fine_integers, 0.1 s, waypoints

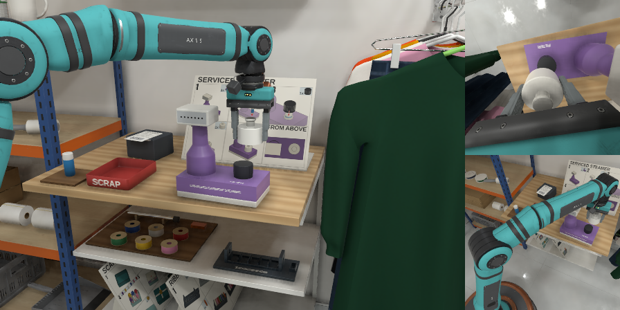R 827 -72 168, 0 0 -100, -43 90 0, 65. Camera 30 -729 443, 71 64 -30, 67 -75 -1
82738,-7238,16753,7000,-30601,27,6491

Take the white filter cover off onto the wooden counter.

88572,-9183,16793,7343,-30462,-77,5497
